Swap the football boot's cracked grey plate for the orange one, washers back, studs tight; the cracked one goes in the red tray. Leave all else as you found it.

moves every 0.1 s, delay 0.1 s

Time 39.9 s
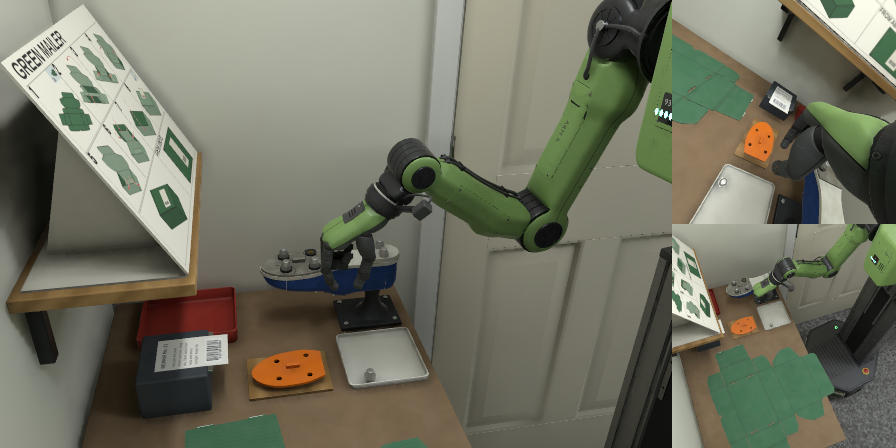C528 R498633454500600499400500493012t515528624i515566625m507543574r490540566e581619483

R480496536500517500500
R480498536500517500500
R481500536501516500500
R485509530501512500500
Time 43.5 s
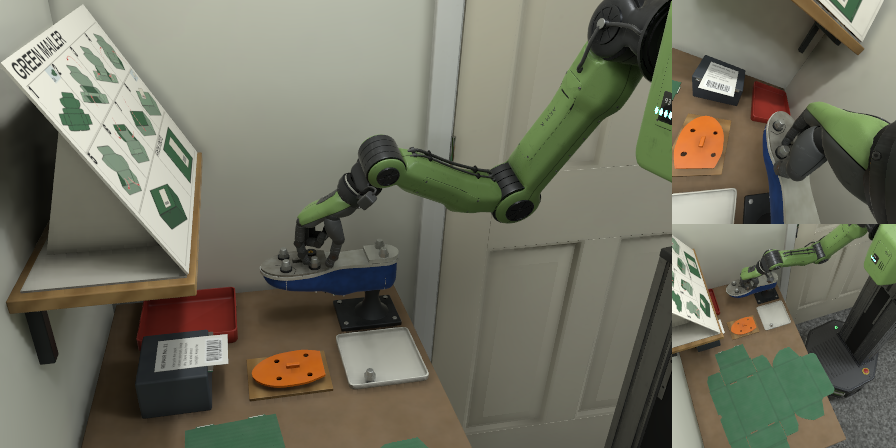C528 R486638476500600497404501529013t513528624i514569626m507543574r490540566e575615498

R487499517504502499500t501500500i500498500
R509499527504504499500i500502500
R525501517
R532503501500499499500t489500500
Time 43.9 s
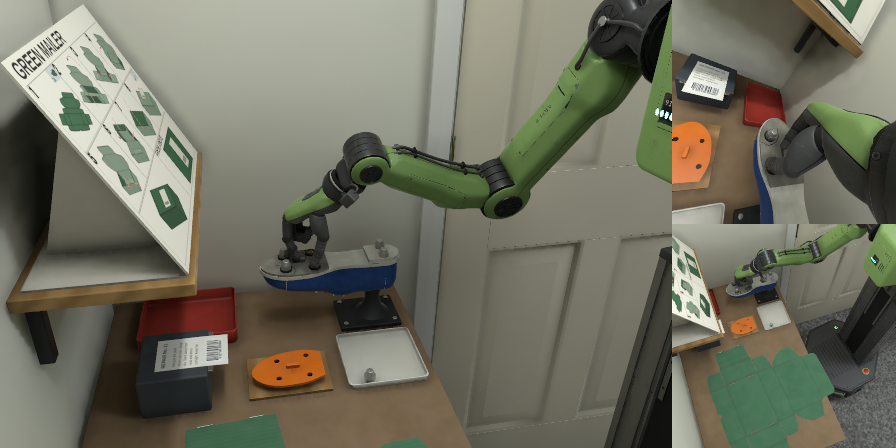C528 R482637480500600501405500532012t528527624i515565625m507543574r490540566e570612498

R516502485497497501500t488502499
R492500475495496502500t497501499
R474501483t500501500
R470501498501500499500t502500500i501493499
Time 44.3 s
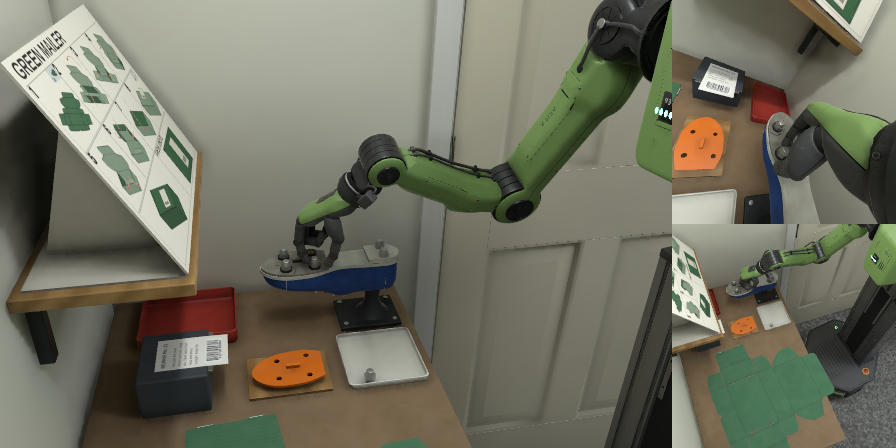C528 R486638476499600497404500529012t513528624i515568626m507543574r490540566e575615498

R487499517504502498500i500498500
R509499527505504499500
R526501517i500504501
R532502501500500499500t490498501i500502500
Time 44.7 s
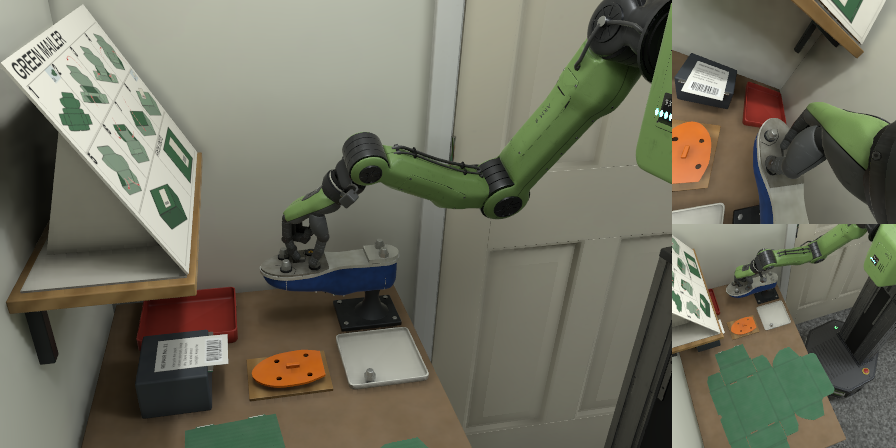C528 R482637481500600502405500532009t530529623i515564625m507543574r490540566e570612499

R517502486497497501500t487499501
R493501475495496502500t495500500
R474501482t498501500i501496500
R470501498501500499500i501493499
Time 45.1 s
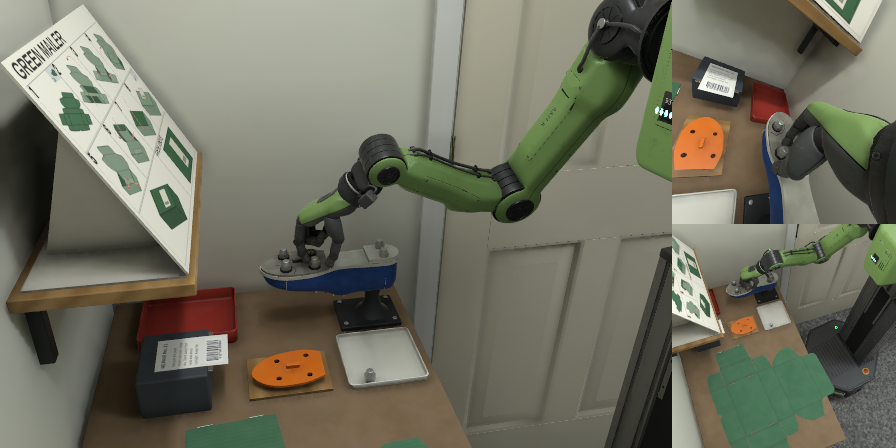C528 R486638476499600497404500529013t514527625i515569626m507543574r490540566e575615498

R487499517504502498500i500498500
R509499527505503499500
R526500517
R532502501500500500500t490500500
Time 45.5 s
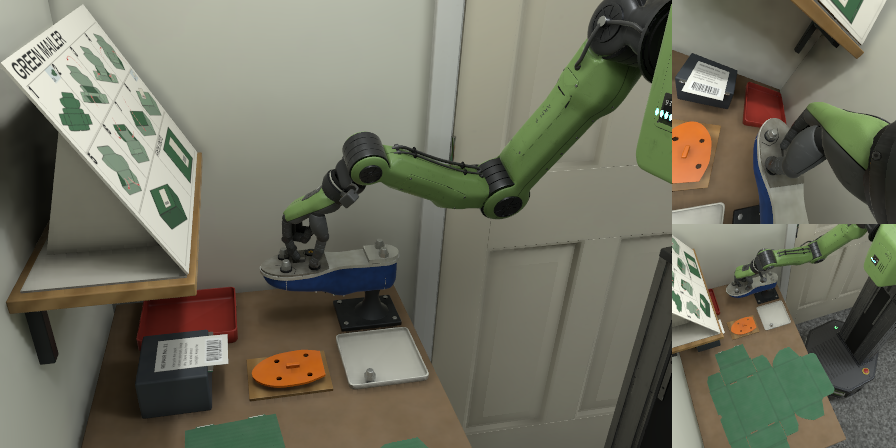C528 R482637480500600502405500531011t529528624i515565625m507543574r490540566e570612498

R515502485496498501500t487501499
R492501475495496501500t497500500
R475501482t499500500
R471501498501500499500i501494499
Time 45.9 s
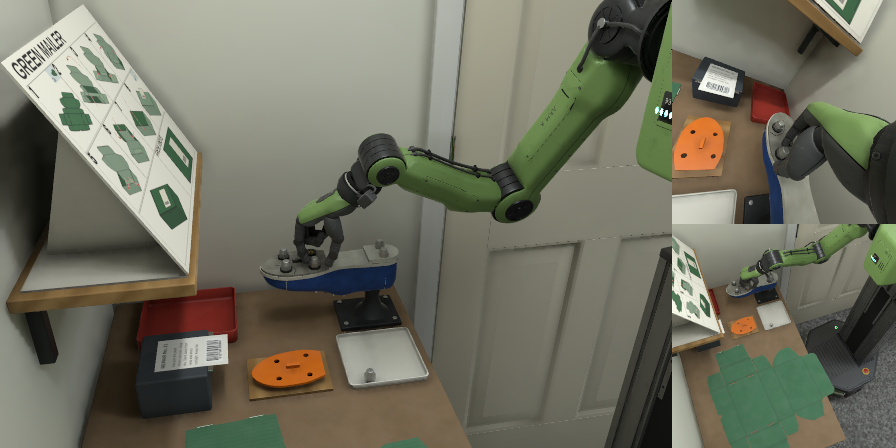C528 R486637476499600497404500529013t514528624i515568626m507543574r490540566e574614498

R487499517504502499500i500498500
R509499527505504499500i500502500
R526501517
R532502501500500500500t490499500
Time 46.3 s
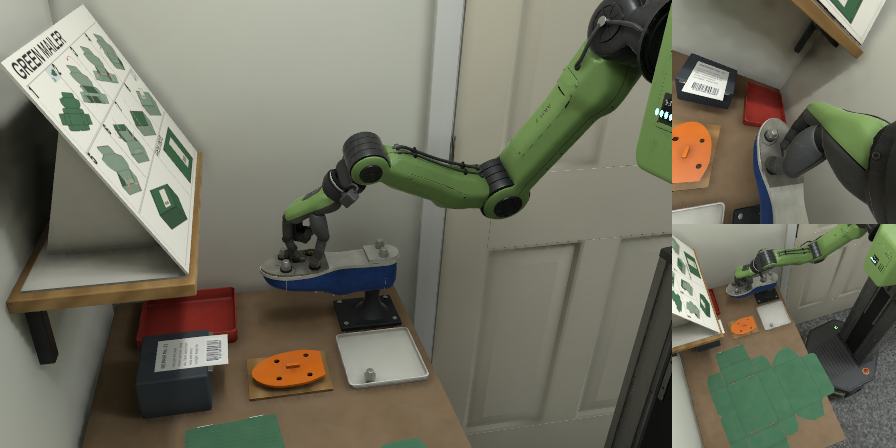C528 R482637480500600502405500532011t529528624i515565625m507543574r490540566e570612498

R515502485497497501500t487501499
R492501475495496501500t497500500
R474501482
R470502498501500499500t502500500i501494499
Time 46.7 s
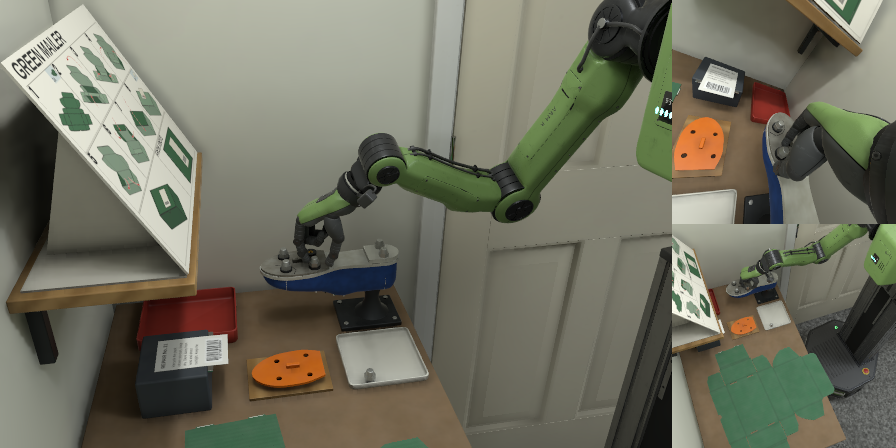C528 R486637475500600497404500529013t513528624i515568626m507543574r490540566e574614498

R487499517504502499500i500498500
R509499527505504499500
R526501517503502499500i499503501
R532502501500500500500t490500501
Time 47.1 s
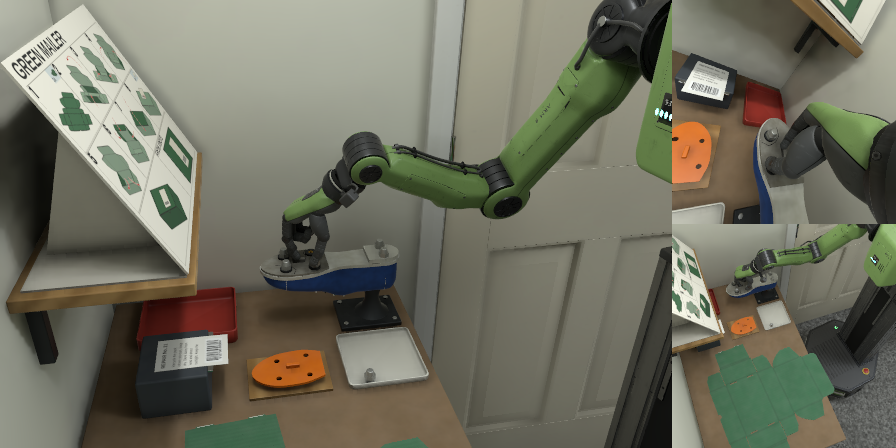C528 R482637481501600502405500532011t529528624i515565625m507543574r490540566e570612498

R516502485497497501500t487501500
R492500475495496501500t496501500
R474500482t499500500i501495499
R470501498501500499500i501493499
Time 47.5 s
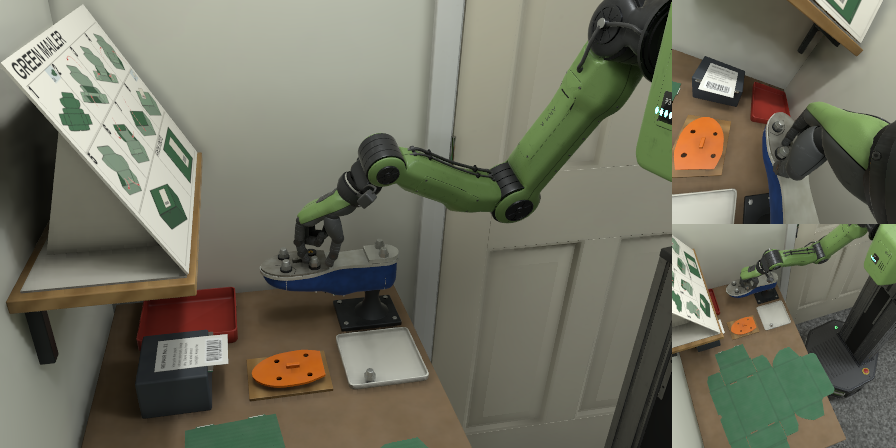C528 R486637476500600497404500529013t513528624i514569626m507543574r490540566e574614498

R487500517504502499500i500498500
R508499527505504499500i500502500
R517500520
R516502507t490500500
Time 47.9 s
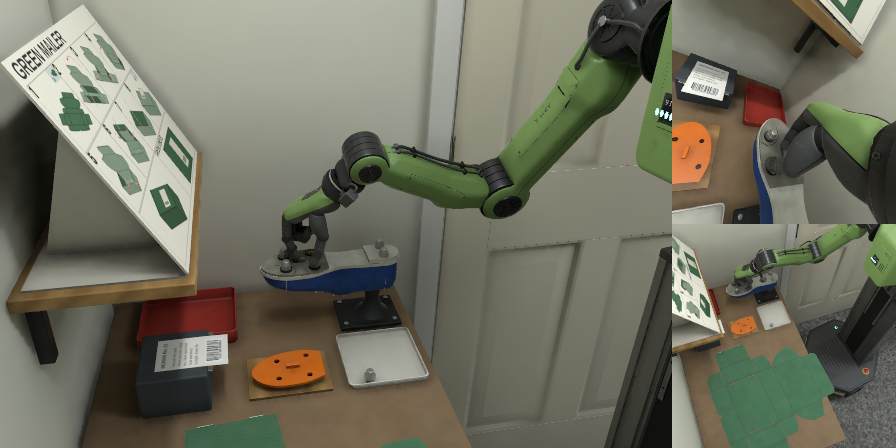C528 R482637481501600502405500532011t529527624i515565625m507543574r490540566e569612498

R509503497499499500500t484502499
R500502489497498501500t492503499
R498501489t498501500
R498500494
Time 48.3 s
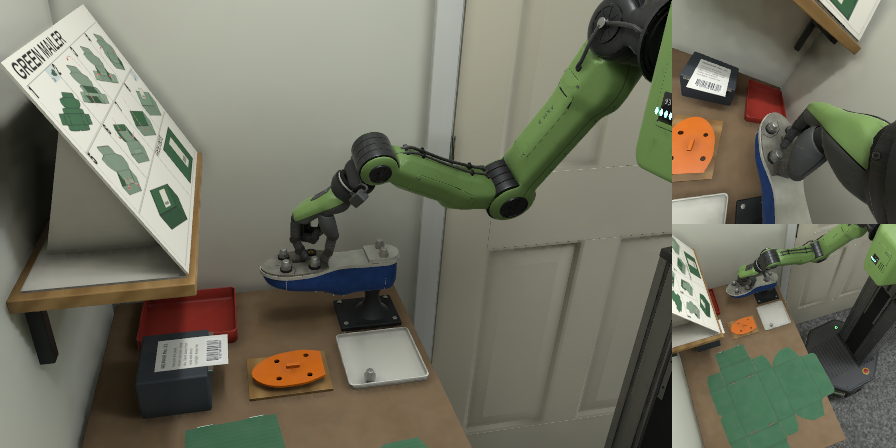C528 R485637479500600500405500531011t513528624i515565625m507543574r490540566e573613499

R500500498500499500500t502500500
hold
R500500500
hold
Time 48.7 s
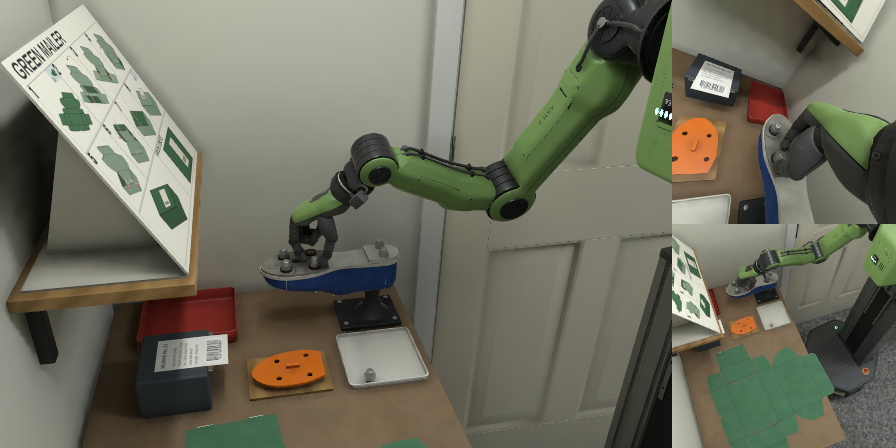C528 R484637478500600500405500530011t515528624i515565625m507543574r490540566e572613498

hold
hold
hold
R504501508501501500500
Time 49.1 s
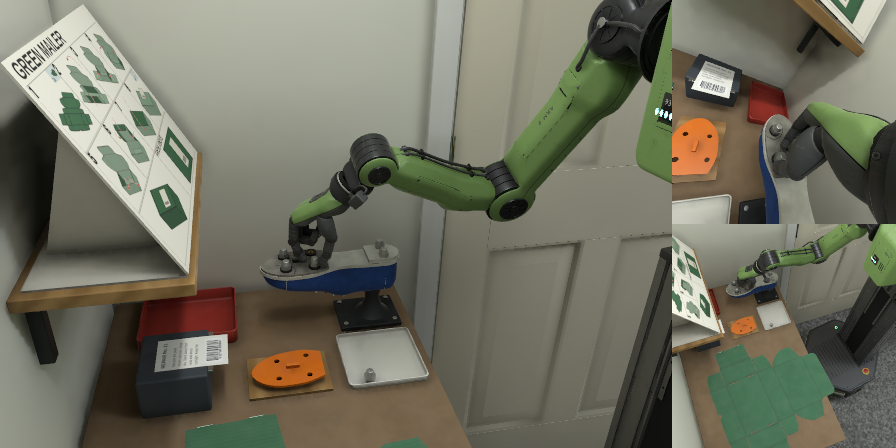C528 R484637478500600500405500530011t515528624i515565625m507543574r490540566e572613498

R508501514503502500500
R514501509
R517500498499500500500
R505500483497498501500
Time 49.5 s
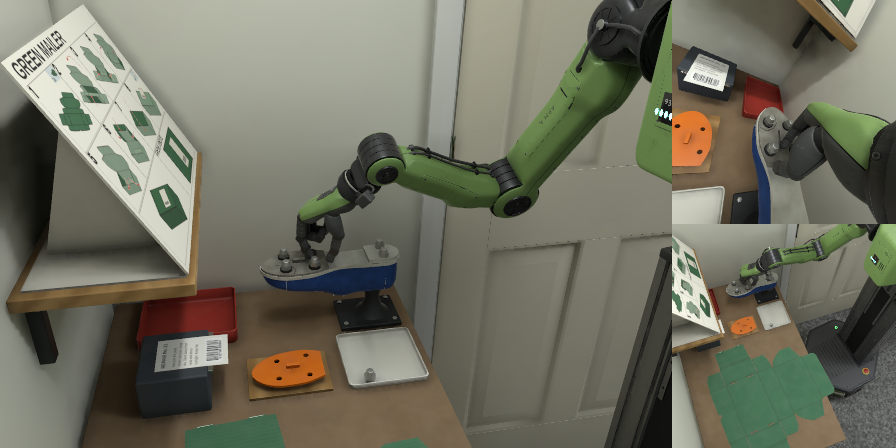C528 R488638482500600502405500532011t515528624i515565625m507543574r490540566e575613502

R488500475495496501500
R473499482497498501500
R469500497501500499500i501492499
R486499516504502499500
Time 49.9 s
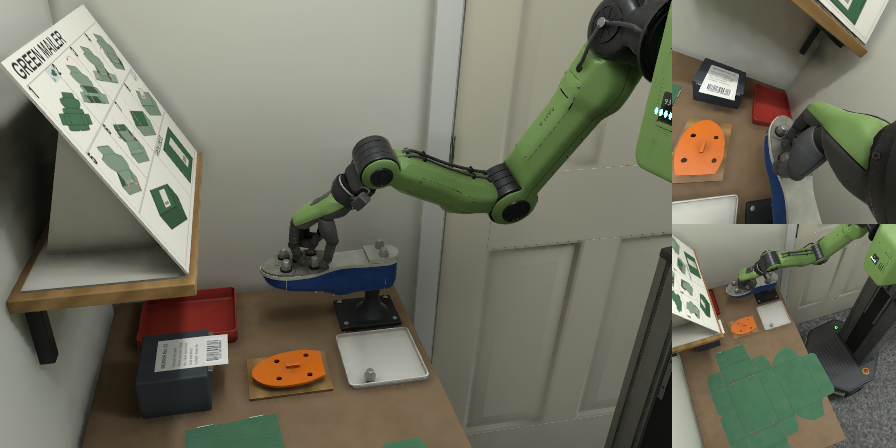C528 R483638475500600498404500529012t515528624i515567625m507543574r490540566e573614497

R509499526505504499500i500499500
R526500518
R532503502500500500500i500501500
R514503484496497501500t493502499
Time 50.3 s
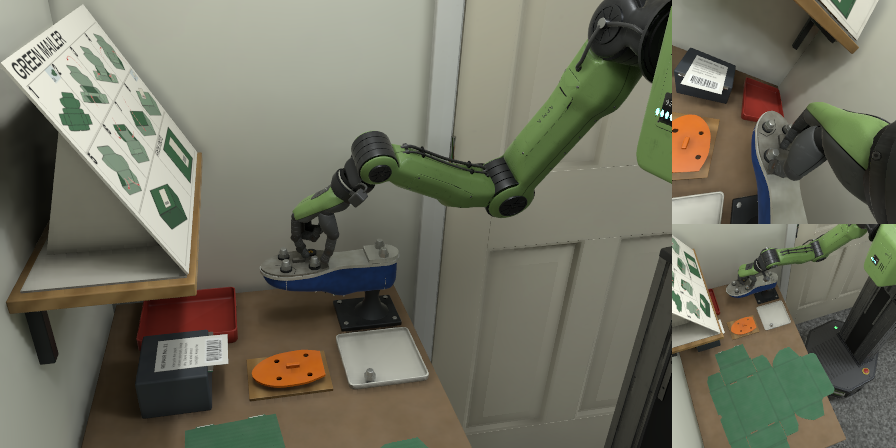C528 R487637482501600502405500532012t517527624i515565625m507543574r490540566e572613501

R491501474495496502500t499501500
R473499482497497501500
R470500497501499499500i501493499
R487499516504502499500
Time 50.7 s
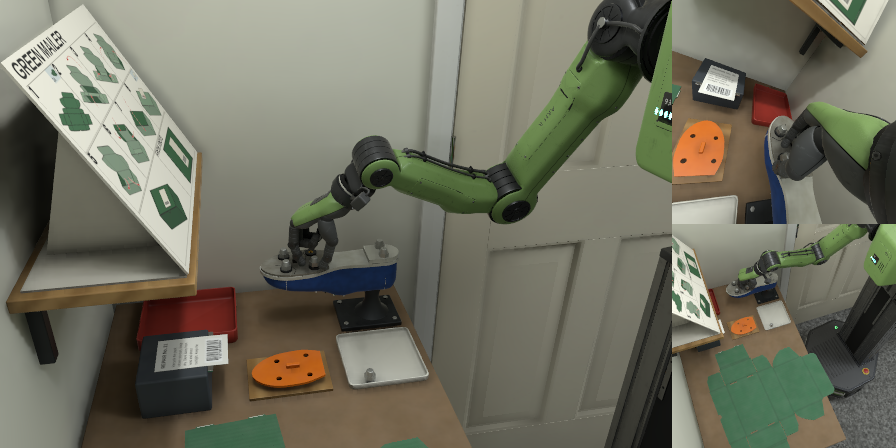C528 R482638476500600498404500529011t515528624i515567625m507543574r490540566e573614497

R509499527505504499500
R526500517t496501500i500502501
R532503502500500499500t489501500i500501500
R514502485496497501500t491502499
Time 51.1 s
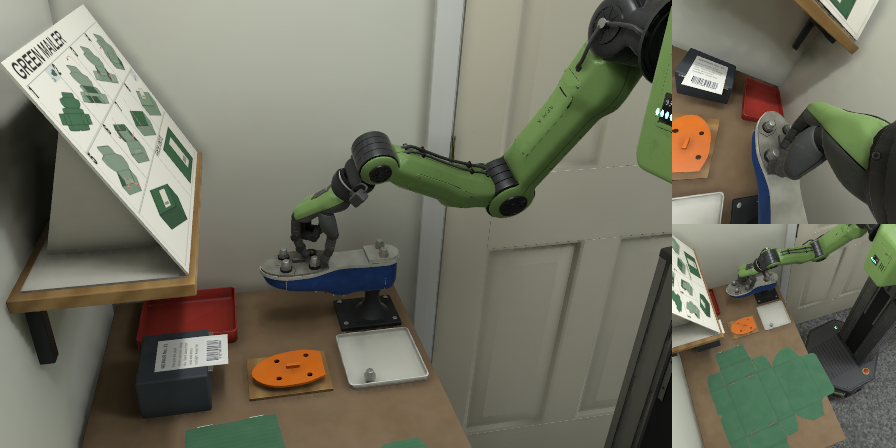C528 R487637481501600502405500532012t518527625i515566626m507543574r490540566e573613501

R491501474495496502500t498501500
R474499482
R470500497501500499500t501500500i501493499
R487499516504502498500
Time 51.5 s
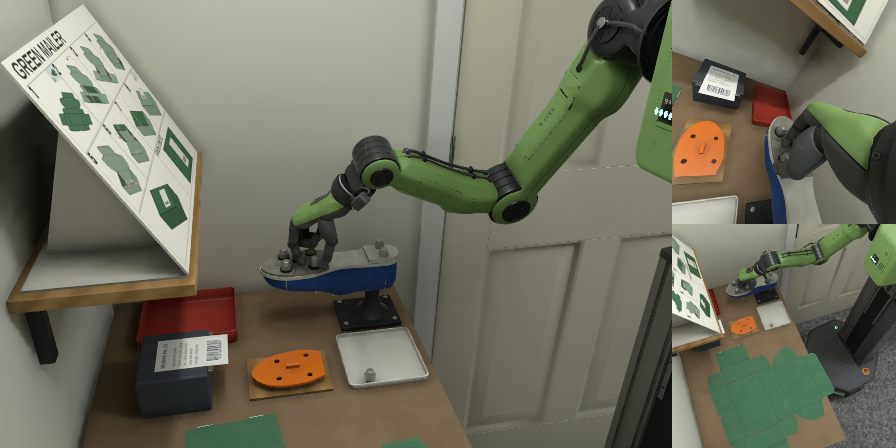C528 R482638475499600498404500529012t514528625i515567625m507543574r490540566e573614497

R509499527505503499500i500499500
R526500518
R532503502500500500500t490501500
R515503485496498501500t491503499i500501500
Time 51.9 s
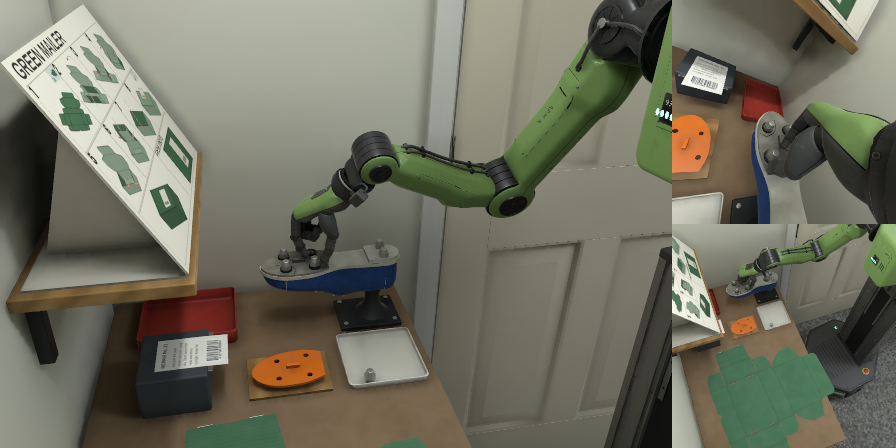C528 R487637482501600502405500532012t518527625i515565625m507543574r490540566e573613501

R492500474495496501500t498501500
R473499482
R469500496501500499500i501492499
R487499516504502499500i500497500
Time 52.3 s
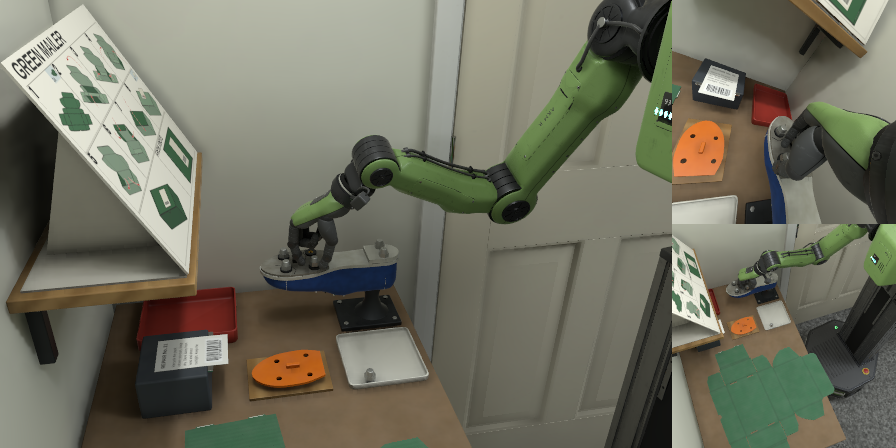C528 R482638476500600498404500529012t515528624i515567625m507543574r490540566e573614497

R510499527505503499500
R526500518i500502500
R532503502500500500500t489501500i500501500
R514503484496498501500t491502499
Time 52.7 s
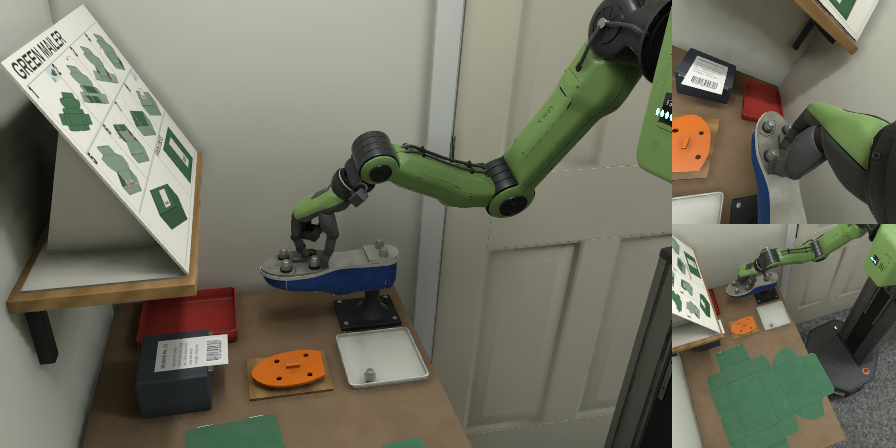C528 R487637482501600502405500532012t518527625i515565625m507543574r490540566e572613501

R492500474495496501500t498501499
R473499482
R469500497501500500500t501500500i501492499
R487499516504502499500i500497500
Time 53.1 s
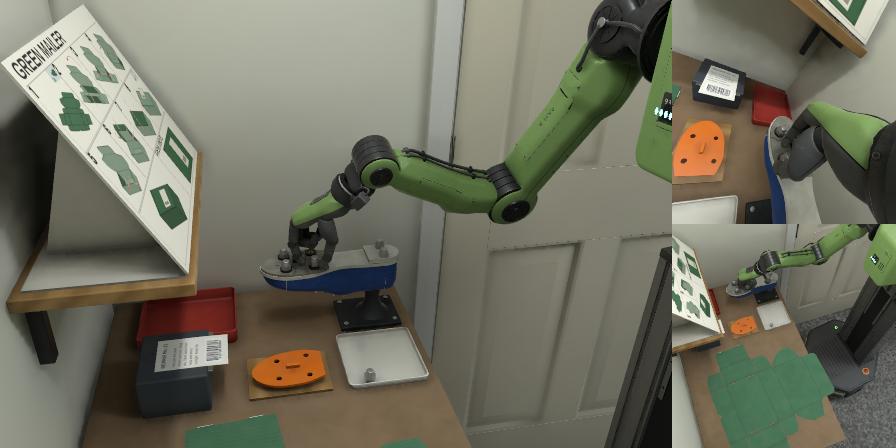C528 R482637475499600498404500529011t514528624i515567626m507543574r490540566e573614497

R510499527505504498500
R526500518503502499500i500502500
R532503502500500500500t489501501
R514502484496497501500t492502500
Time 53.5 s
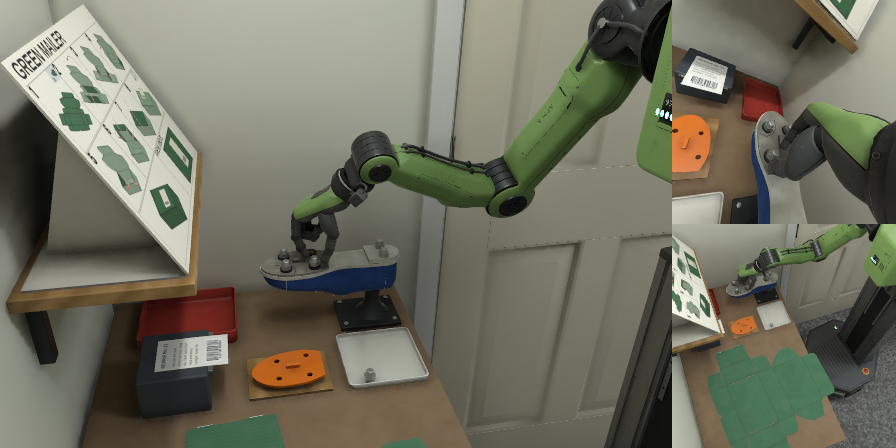C528 R487637482501600502405500532012t517527624i515565625m507543574r490540566e572613501

R492500474495496501500t499501500
R473499482
R469500497501500500500t501500500i501492499
R487499516504502499500i500497500
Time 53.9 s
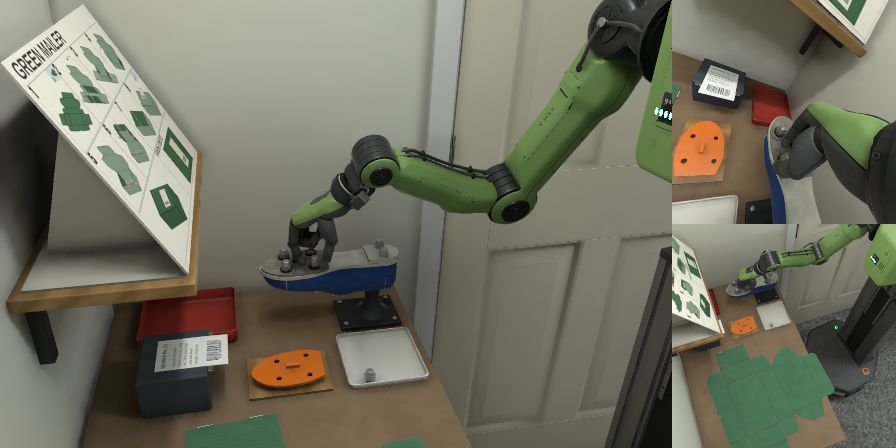C528 R482637475500600498404500529012t515528625i515567625m507543574r490540566e573614497

R508500528505504499500
R517501520i500502500
R517503508t489501500i500501500
R508503497499499500500t488503499
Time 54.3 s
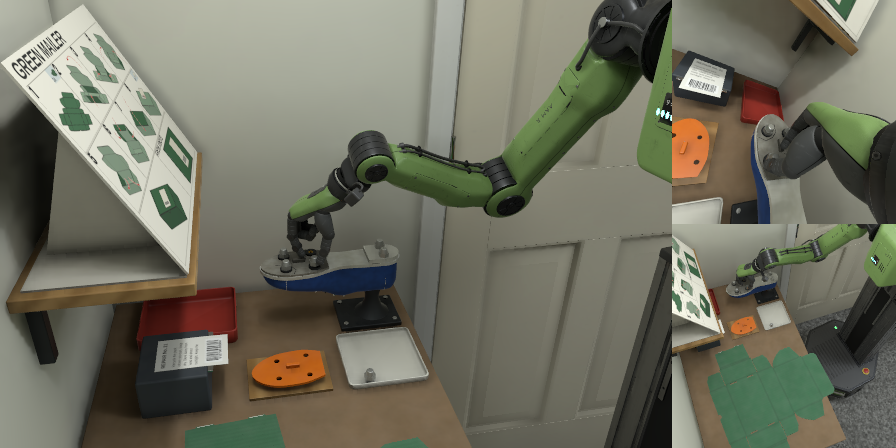C528 R484637482500600502406500533014t522525625i515565625m507543574r490540566e571612500

R499501489498498500500t495502499
R497501488499498500500t498501500
hold
R500500498t501500500
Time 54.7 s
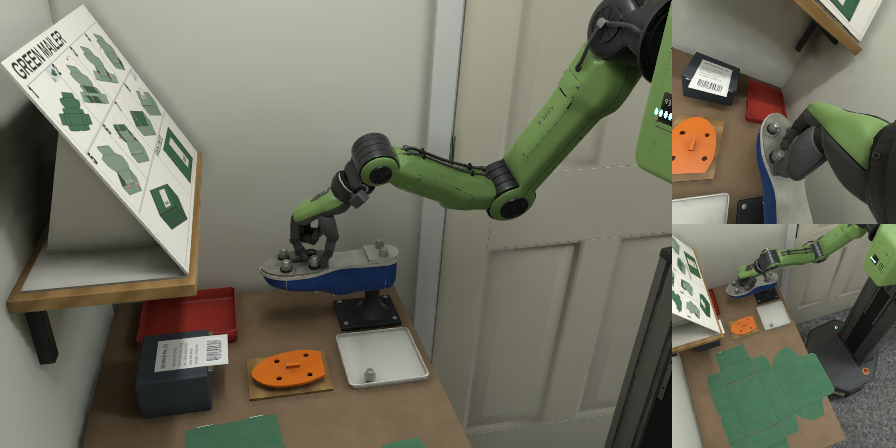C528 R485637479500600500405500531011t514528624i515566625m507543574r490540566e573613499

hold
R500500499500500500500
hold
hold
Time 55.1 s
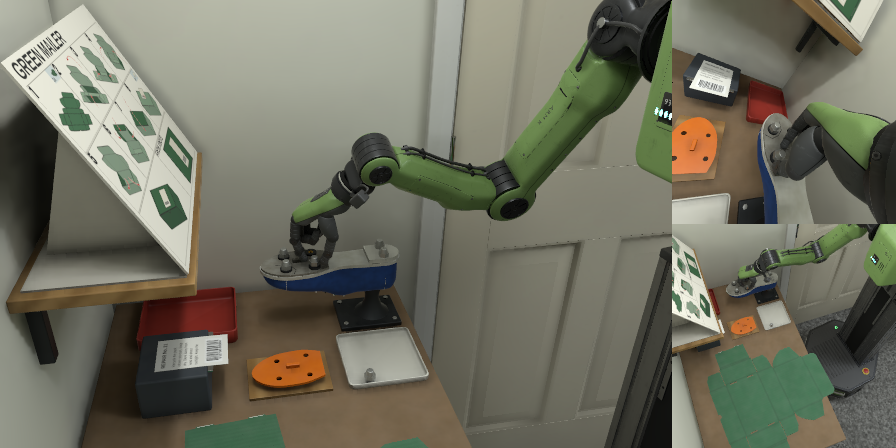C528 R485637479500600500405500530011t515528624i515566625m507543574r490540566e573613499

hold
hold
R503500508501501500500
R506500513503502500500
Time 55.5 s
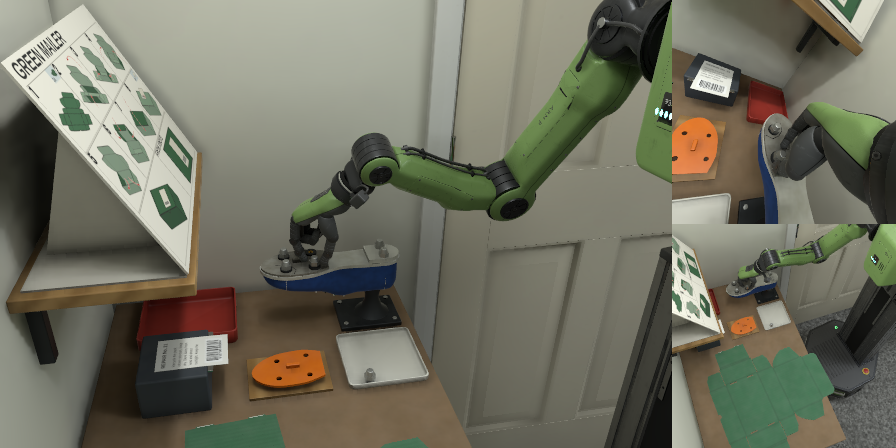C528 R485637479500600500405500531011t515528624i515566625m507543574r490540566e573614499

R513500507
R516500496499500500500
R505500483497497501500
R488500475495496501500
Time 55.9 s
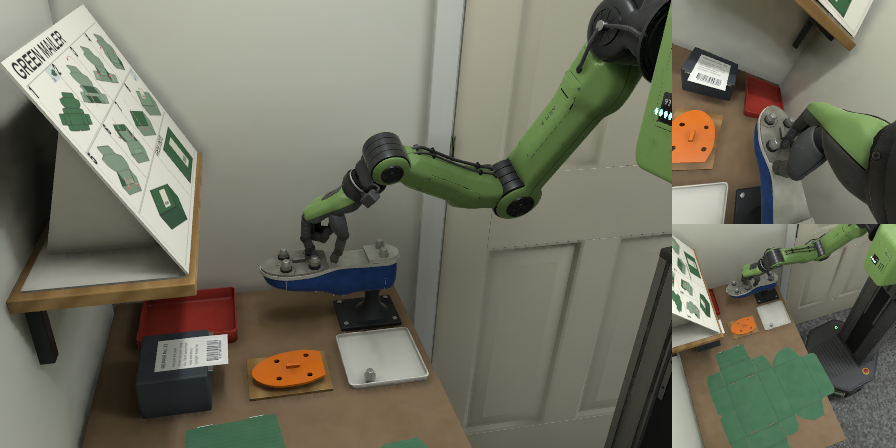C528 R490637480500600501405500531012t515528624i515566626m507543574r490540566e576614502

R473500482497498501500
R470500498501500500500i501492499
R486499517504502499500
R509500527505504499500i500499500
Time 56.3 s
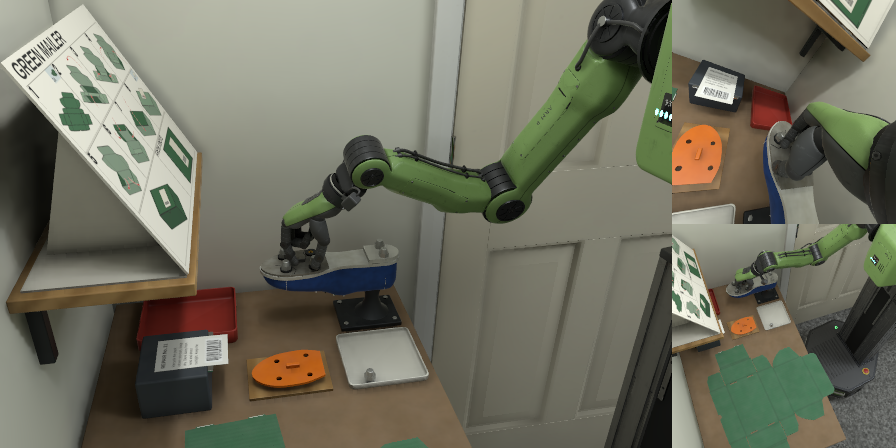C528 R480637476500600499404500529010t516528624i515564625m507543574r490540566e570613496

R526500518
R532503502500500499500t489501500i500501500
R515503484497497501500t490502500
R491500474495496502500t498501500
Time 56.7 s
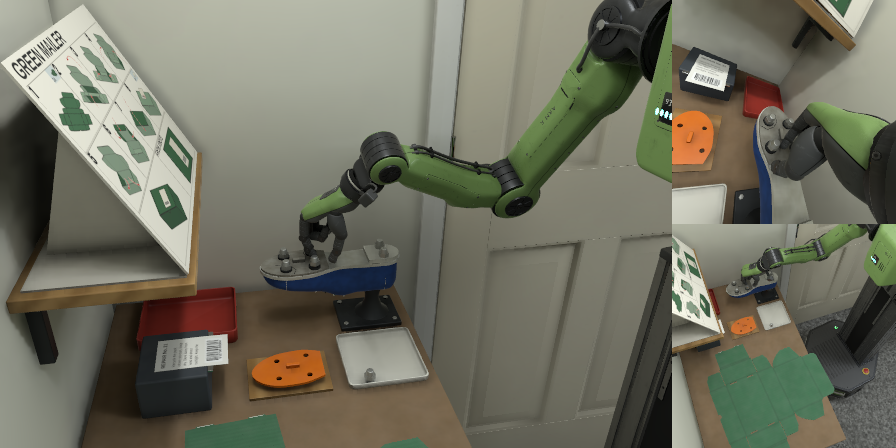C528 R490637481500600501405500532012t516527624i515565625m507543574r490540566e575614502

R473499482
R470500497501500499500t501500500i501493499
R487499516504502498500
R509499527505503499500i500499500
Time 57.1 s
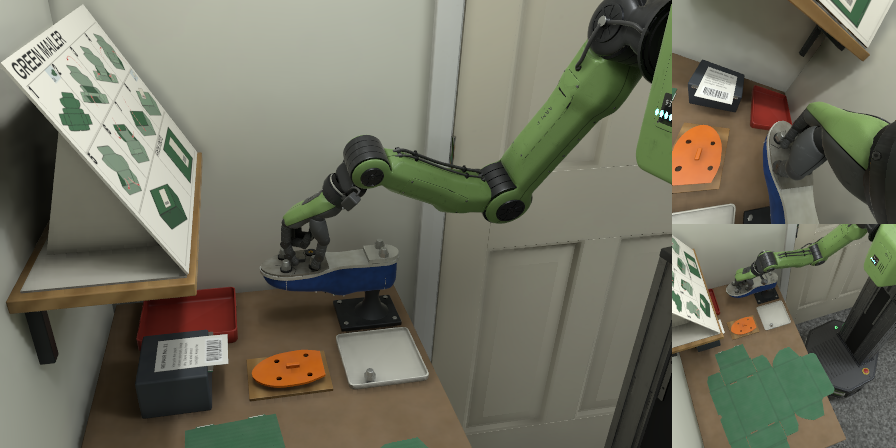C528 R480637476500600499405500530011t515528625i515564625m507543574r490540566e570613496

R526500517i500501500
R532503502500500500500t489501500
R515503485496497501500t492502499
R492500474495496501500t498501499
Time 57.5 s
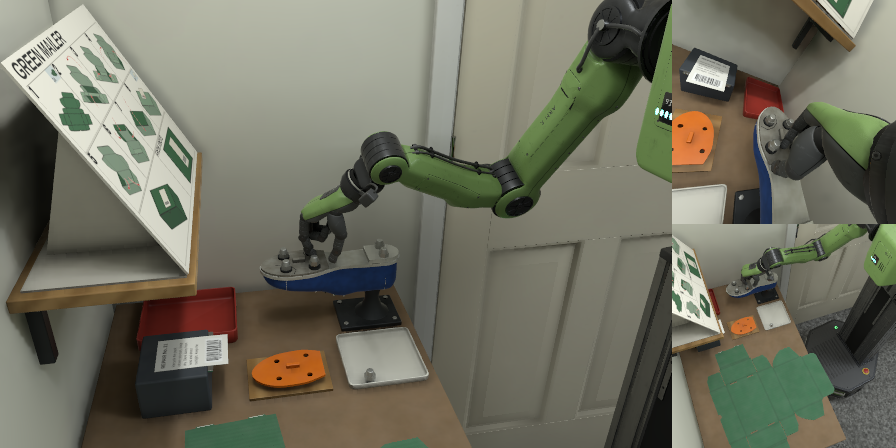C528 R490637481500600501405500531012t516527625i515565625m507543574r490540566e576614502

R473499482
R470500498501500499500t501500500i501492499
R487500517504502499500i500498500
R509500527505504499500
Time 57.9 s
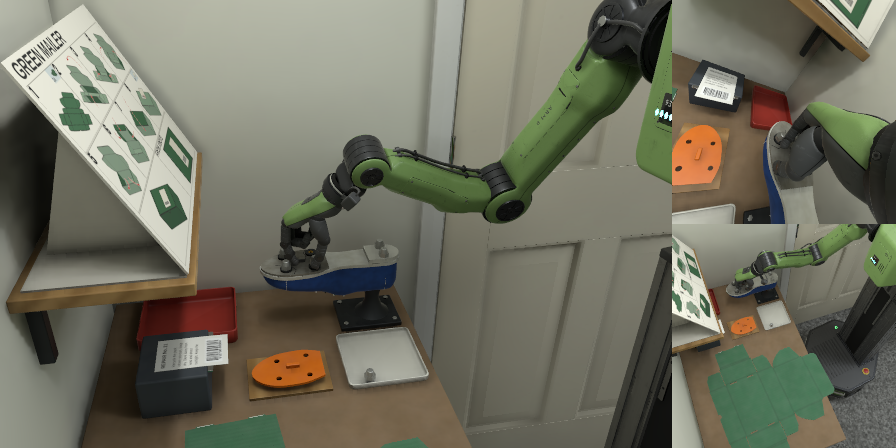C528 R480637476500600499404500530010t515528624i515564625m507543574r490540566e570613496

R526500517503502499500
R532502501500500500500t490501500
R514502484496497501500t493502500
R491501475495496501500t498501500
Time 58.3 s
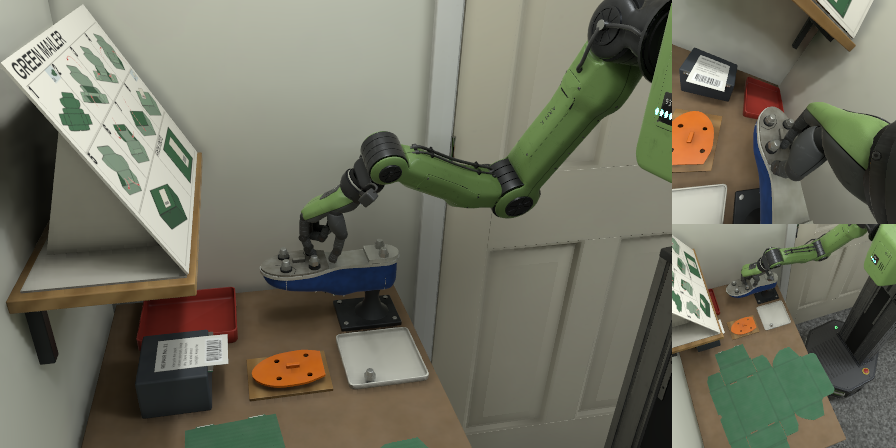C528 R490637481500600501405500532012t516527624i515565625m507543574r490540566e576614502

R473500482
R470500498501500499500i501493499
R487499517504502499500i500498500
R508499527505504499500
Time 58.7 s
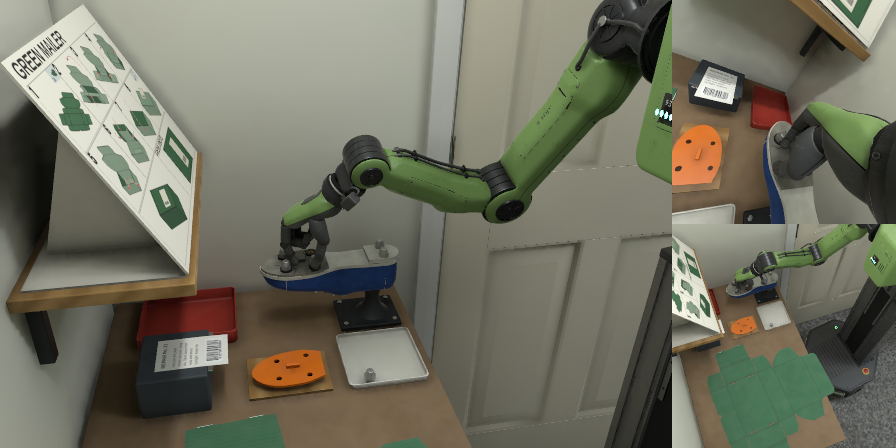C528 R480637476500600499404500530010t515528624i515563625m507543574r490540566e570613496

R518500520i500502500
R518503508t489498501
R511505498500498499500t484495502
R504508493498497500500t482493502
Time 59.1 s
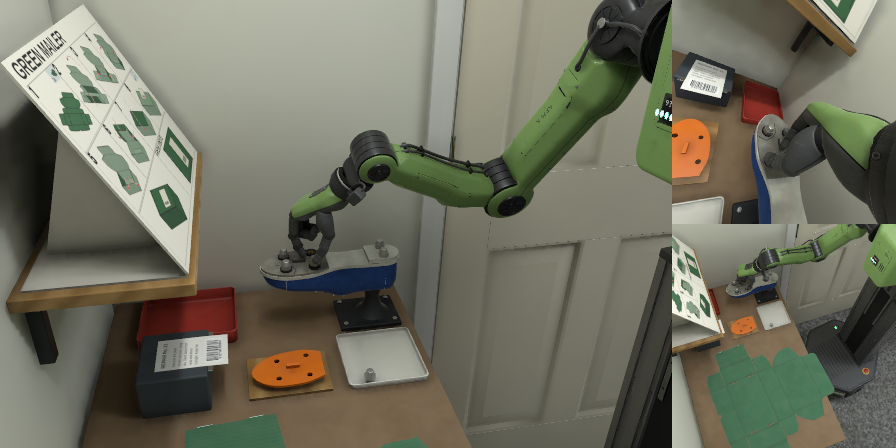C528 R485637481501600502405500533011t525529624i515566625m507543574r490540566e572613501

R498504491t490499499
R498501494t497501499
R498500496t501502500
Rt503501500
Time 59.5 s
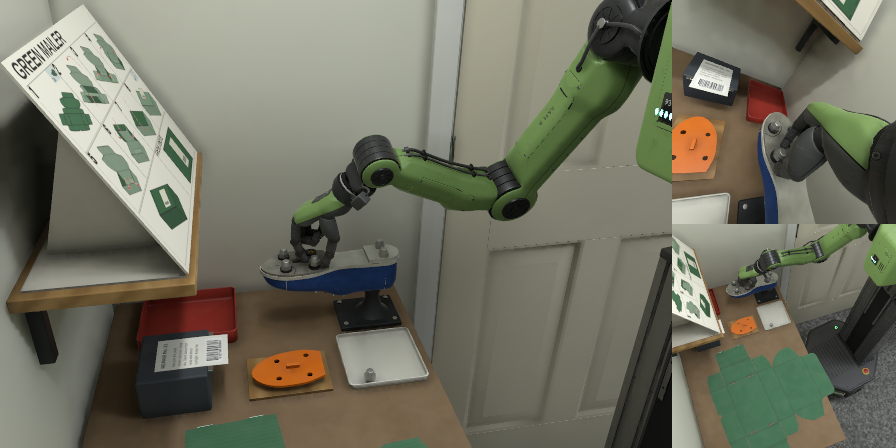C528 R485638479500600500405500531012t512527624i515566625m507543574r490540566e574614499

Rt502504500i500496500
Rt501505500
Ri500495500
Rt500499500i500495500
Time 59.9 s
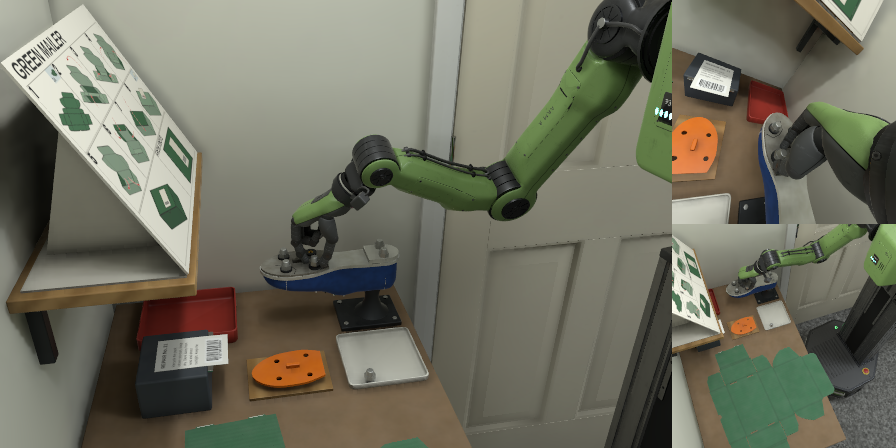C528 R485638479500600500405500530008t515530625i515562625m507543574r490540566e573614499

Rt500501500i500499500
Rt501506498i501496498m500500499r500500499
Rt501512497i501492497m500500497r500500497
Rt502514496i502490496
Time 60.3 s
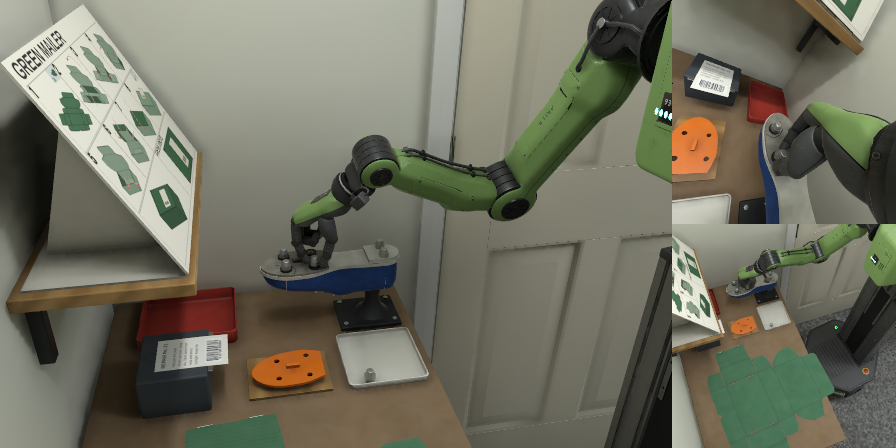C528 R485638479500600500405500530007t515530624i516561625m507543574r490540566e573614499

R500499500m500500497r500500497
R500498500t501512497m500500497r500500497
R500497499i501490497m500500497r500500497
R500497499m500500497r500500497
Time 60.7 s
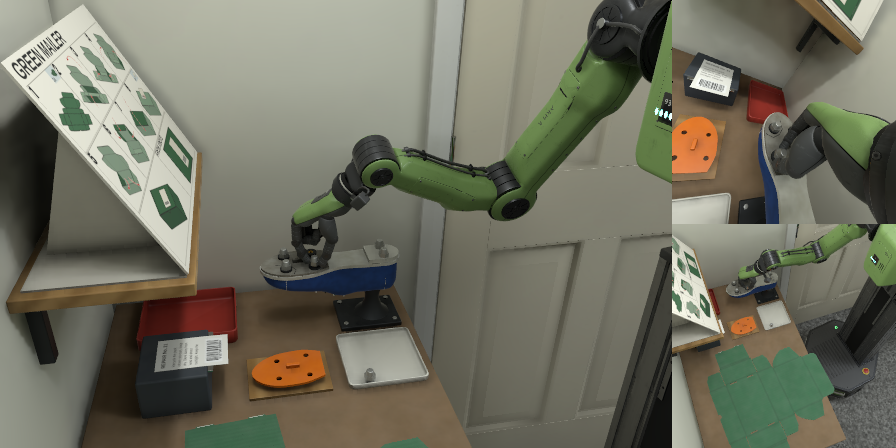C528 R485638479500600500405500530005t516531624i516560625m507543570r490540561e573614499

R499496499
Rm500500497r500501497
R501498500
R501499500m500500497
